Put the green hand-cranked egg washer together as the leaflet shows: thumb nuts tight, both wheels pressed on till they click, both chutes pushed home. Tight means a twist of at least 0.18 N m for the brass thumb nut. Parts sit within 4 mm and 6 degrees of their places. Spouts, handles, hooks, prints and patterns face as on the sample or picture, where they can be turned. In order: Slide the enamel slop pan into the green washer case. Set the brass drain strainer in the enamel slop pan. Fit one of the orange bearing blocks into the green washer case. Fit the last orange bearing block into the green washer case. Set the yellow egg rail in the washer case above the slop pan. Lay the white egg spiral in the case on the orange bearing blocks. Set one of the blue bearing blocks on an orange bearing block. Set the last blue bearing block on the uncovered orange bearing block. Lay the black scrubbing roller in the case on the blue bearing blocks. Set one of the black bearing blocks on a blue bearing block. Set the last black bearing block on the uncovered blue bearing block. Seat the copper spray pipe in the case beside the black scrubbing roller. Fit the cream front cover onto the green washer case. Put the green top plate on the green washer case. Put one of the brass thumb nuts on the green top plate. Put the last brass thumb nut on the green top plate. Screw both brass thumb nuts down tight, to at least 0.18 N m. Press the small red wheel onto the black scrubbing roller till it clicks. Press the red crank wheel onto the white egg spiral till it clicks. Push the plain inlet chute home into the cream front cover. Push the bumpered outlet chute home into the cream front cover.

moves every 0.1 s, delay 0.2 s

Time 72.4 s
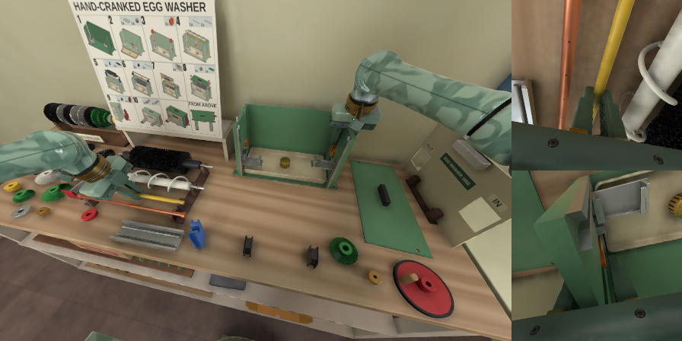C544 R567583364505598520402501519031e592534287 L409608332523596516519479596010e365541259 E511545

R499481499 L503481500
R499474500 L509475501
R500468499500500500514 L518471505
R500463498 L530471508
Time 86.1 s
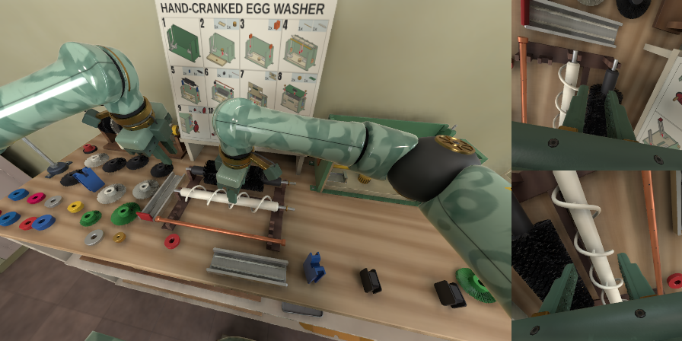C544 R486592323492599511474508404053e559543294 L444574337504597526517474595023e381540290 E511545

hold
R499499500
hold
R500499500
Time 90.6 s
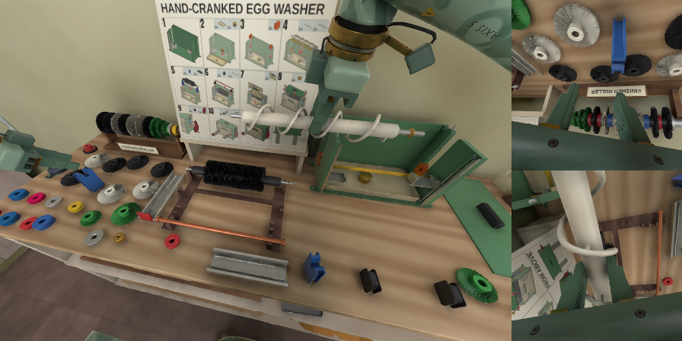C544 R532546329493598520482518403026e594519283 L369582341533578553418496557045e362535241 E511545

R554499514503500499500 L495500500
R554500514503501499500e522515487 L498499500500499500500
R553501516503501499500e517516490
R552503519e512517493
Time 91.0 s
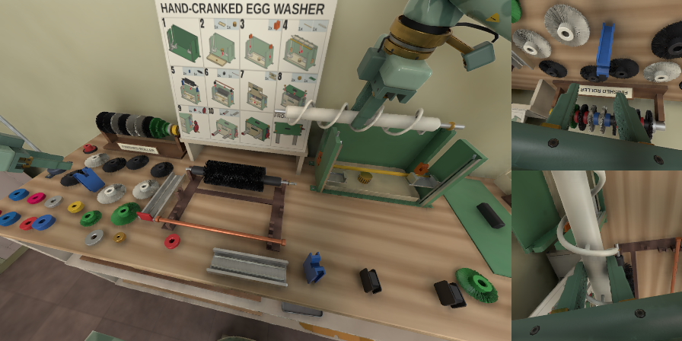C544 R555546335494597523483522404026e606523276 L364583341533577555414501551045e362536241 E511545

R550507523503500499500e507517497
R547511526503500499500
R541513527503501499500
R535515527503501499500
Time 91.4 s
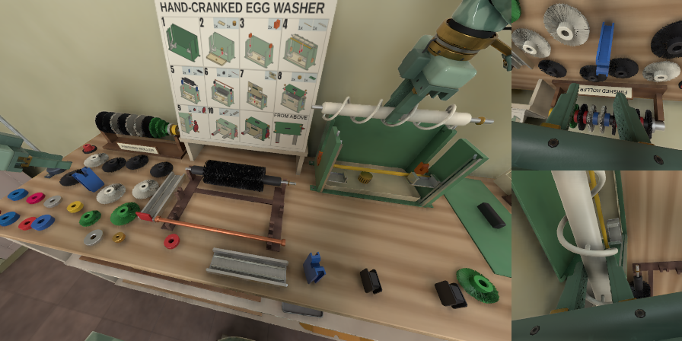C544 R577548343494596526483525405026e611530273 L364582341533577555414500551045e362536241 E511545

R525517522
R517518515
R509515508
R503511503
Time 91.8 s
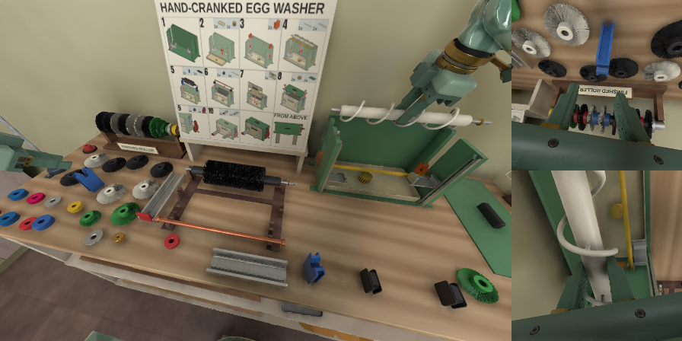C544 R593556354495596529483528405026e609537276 L364583341533577555414500551045e362536241 E511545

R499505500501500500500
hold
hold
hold
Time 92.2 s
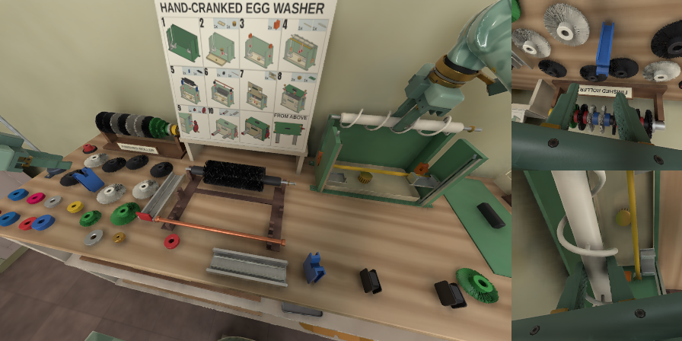C544 R595561357495595530482528406026e609540276 L364583341533577555414500551045e362536241 E511545

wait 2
L500500498
R499497499
hold
L500499499
hold
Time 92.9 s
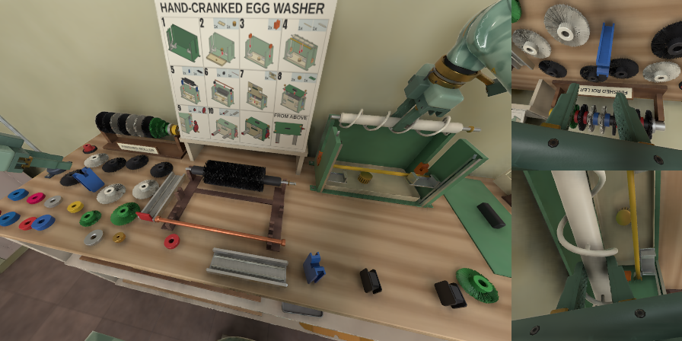C544 R595561357495595530482529406026e609540276 L364583341533577555414500551045e362536241 E511545

R500498499
R500504498
R501511498499500499500
R501518498498500500500
R499523499496500501500
R500529499494500501500
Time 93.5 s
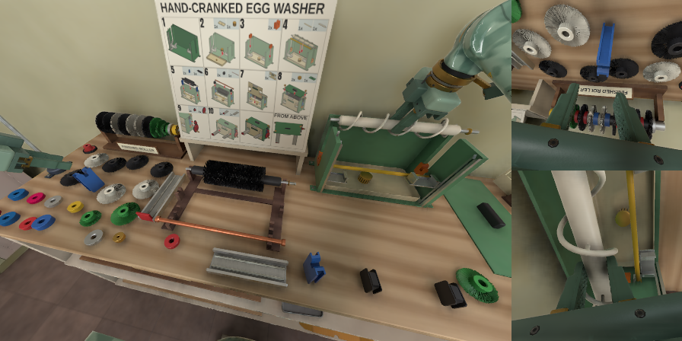C544 R595564357496596529483528406026e609542276 L364583341533577555414500551045e362536241 E511545

R500534499493500501500
R500536498493500501500
R499534498493501501500
R500527499494501501500
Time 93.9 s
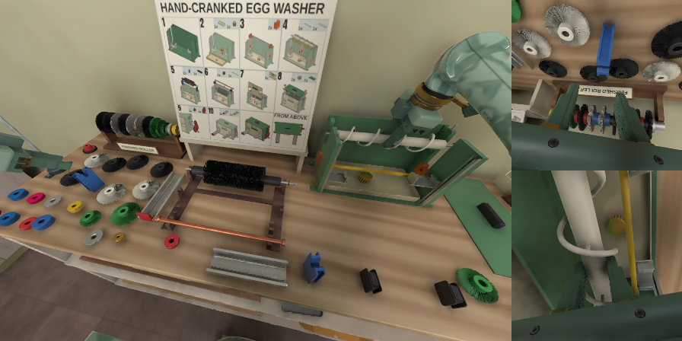C544 R595577357494598521482520404026e608547277 L364583341533577555414500551045e362536241 E511545

R500520499496500501500
R499515499
R500512499499500500500
R500511499
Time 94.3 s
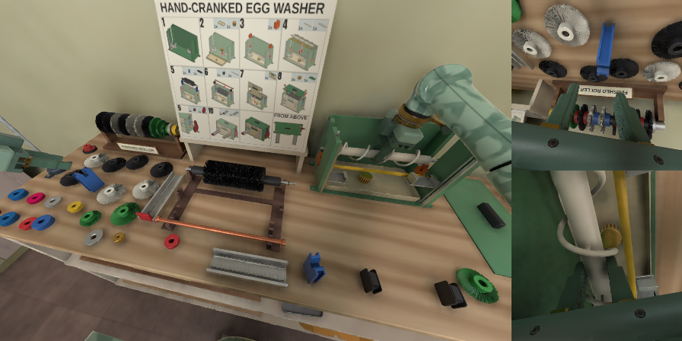C544 R595590356493599512481511402026e604551279 L364583341533577555414500551045e362535240 E511545

R500510499499500500500
R499509499
R500508499
R500504499
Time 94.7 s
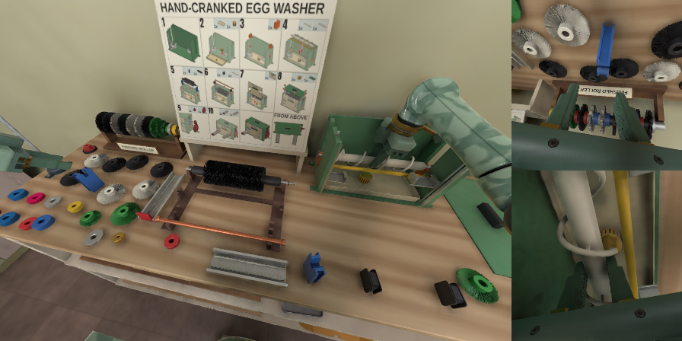C544 R595596356492599511482509402026e603554279 L364583341533577555414500551045e362535240 E511545

hold
hold
R500499499500500500510
R500499499500500500508
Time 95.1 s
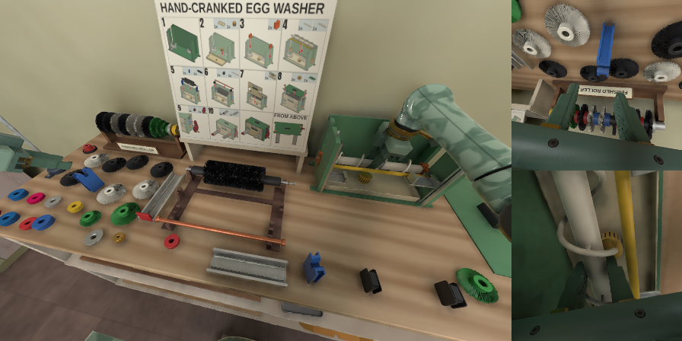C544 R595599356492599511482509402026e603556279 L364583341533577555414500551045e362536241 E511545

hold
hold
R500496499
R500489499
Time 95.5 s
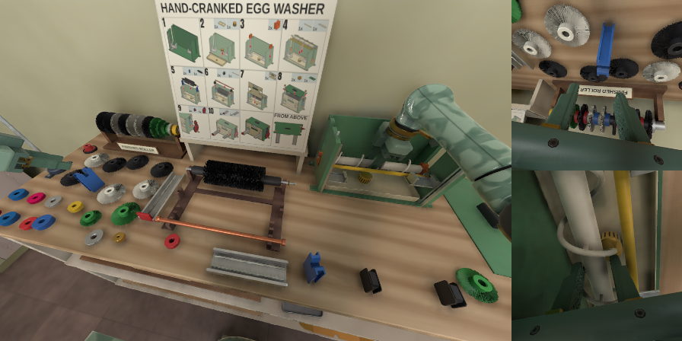C544 R595599356492599511482509402034e603555279 L364583341533577555414500551045e362536241 E511545

R500481497
R498474494499501500500
R492475487498506499500
R482484476497511498500
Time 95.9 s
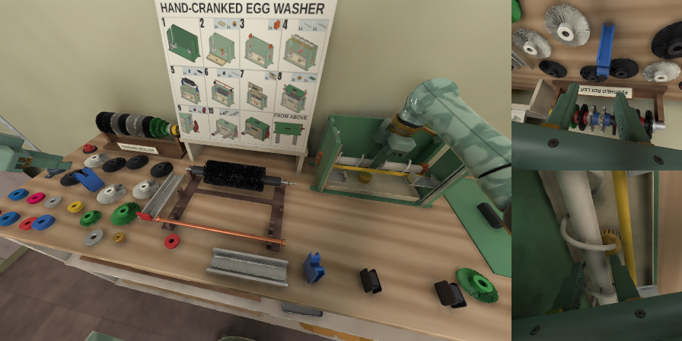C544 R595595356493599511482509402034e604554279 L364583341533577555414500551045e362536241 E511545

R474493468496515498500
R470498464494517498500
R470499464494518498511
R469500463494518497500
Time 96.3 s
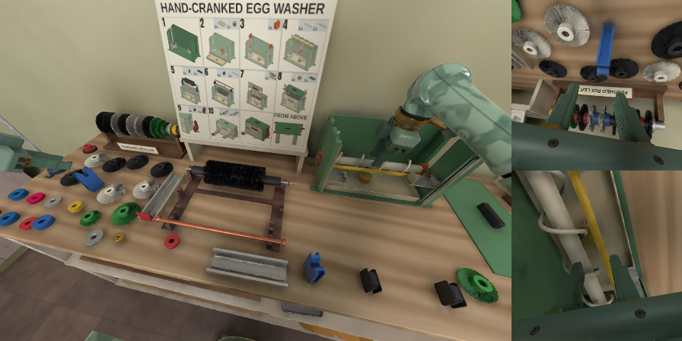C544 R588588347496600508468507405034e609551275 L364583341533577555414500551045e362536241 E511545

R469499463494518498500
R468499463494518498500
R468499463494519498500
R468499463494519498500
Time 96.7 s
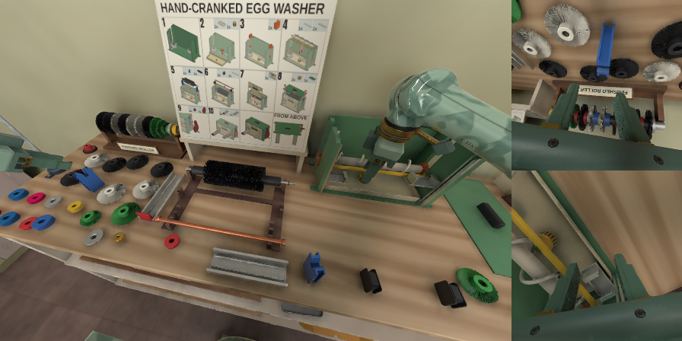C544 R575587332502600501445502417045e614546272 L364583341533577555414500551045e362536241 E511545

R468499463494518498500
R468499463494518498500
R468499463494518498500
R468499463494518498500
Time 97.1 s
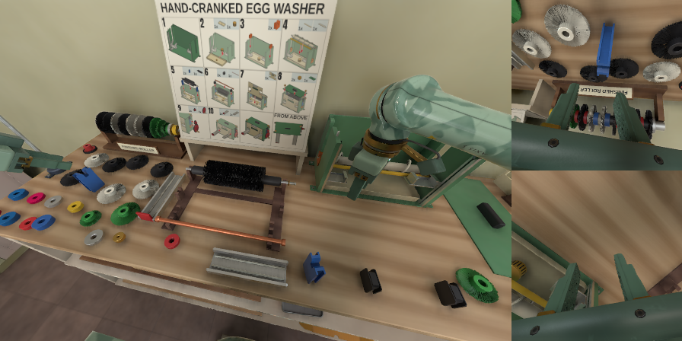C544 R562587316505600493424499434045e613539272 L364583341533577555414500551045e362536241 E511545

R468499463494518498500e487488510
R467499463494518497500
R468499465495518498500
R470498467495517498500
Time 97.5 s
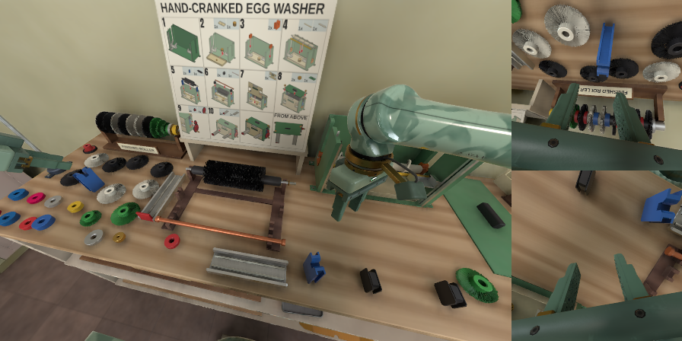C544 R549587301506599484410498457045e610533275 L364583341533577555414500551045e362536241 E511545

R474498470495515498500
R478499476496512499500
R483499482497509500500
R488499487498506500500
